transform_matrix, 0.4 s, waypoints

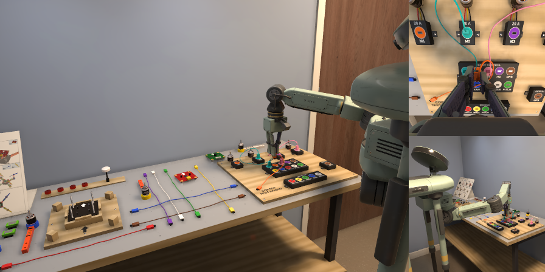R 748 -52 94, 0 0 -100, -1 -100 0, 12. Base. Camera -172 634 539, 88 -35 -31, -38 -92 -5
matrix: 1.000 -0.007 0.004 0.748 -0.007 -1.000 -0.001 -0.052 0.004 0.001 -1.000 0.094; gripper: 0.012
base: 0.000 0.000 0.000

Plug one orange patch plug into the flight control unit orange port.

matrix: 1.000 -0.008 -0.004 0.741 -0.008 -1.000 0.001 -0.051 -0.004 -0.001 -1.000 0.080; gripper: 0.006
